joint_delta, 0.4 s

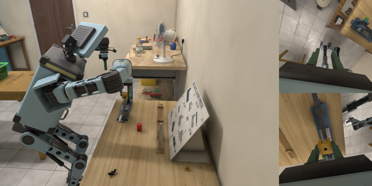R joints 139 24 -96 105 -75 87 5, 468 -65 125, 0 0 -100, -96 27 0, 38. L joints 141 71 -77 131 -60 98 -114, 354 268 210, 0 -19 -98, 0 -98 19, 39. Torso joints 323. Base. Camera 352 -1320 732, 15 89 -43, 98 -18 -1

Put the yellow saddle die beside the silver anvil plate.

R487502492508485489506490 B500500500
